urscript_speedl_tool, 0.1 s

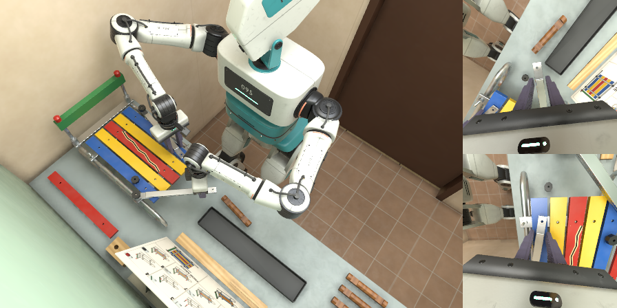R -197 1119 630, 0 100 0, -76 0 -64, 32. L -87 1119 455, 0 100 0, 9 0 -100, 32. Base. Camera 1255, 1 88 47, 100 -2 0

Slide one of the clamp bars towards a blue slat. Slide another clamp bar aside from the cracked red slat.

speedl(in_tool([0.000, 0.001, -0.010, 0.00, 0.00, 0.00]), a=5) # right
rq_move(182) # right
speedl(in_tool([0.000, -0.004, -0.004, 0.00, 0.00, 0.00]), a=5) # left
rq_move(182) # left
set_base([0.000, 0.000, 0.00])
